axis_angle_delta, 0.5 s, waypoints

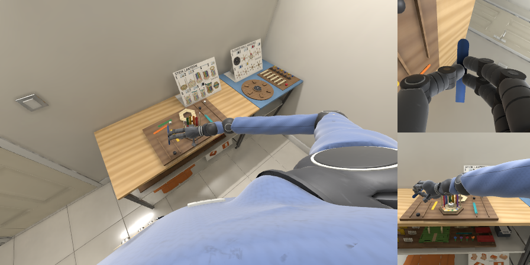R 624 -31 172, 33 89 -32, -26 41 87, 0, tips 0 -10 176, 15 8 178, -15 8 178. Base. Head -20 55. Camera 123 -33 899, 54 -19 -82, -34 -94 0

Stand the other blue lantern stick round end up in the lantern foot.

position: -2.1 -6.1 -1.5; rotation: 0.56 0.62 -0.55 50.4; thumb: 0.0 0.7 -0.4; index: 0.0 -0.6 -0.2; middle: 0.0 -0.6 -0.2
base: 0.0 0.0 0.0
head: 0.1 0.0
